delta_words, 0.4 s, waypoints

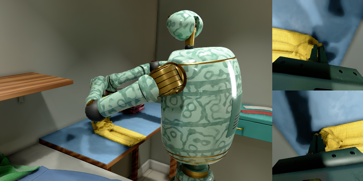R -140 503 1357, -12 99 7, 78 14 -61, 3. L -206 504 1275, -12 99 7, -78 -14 61, 5. Base. Camera 566, 1 25 97, 100 -4 0

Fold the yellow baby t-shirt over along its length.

R right 16 up 18 near 12 tipaway 2 tipleft 2 close 2 L right 16 up 18 near 12 tipaway 2 tipleft 2 open 2 B500500500
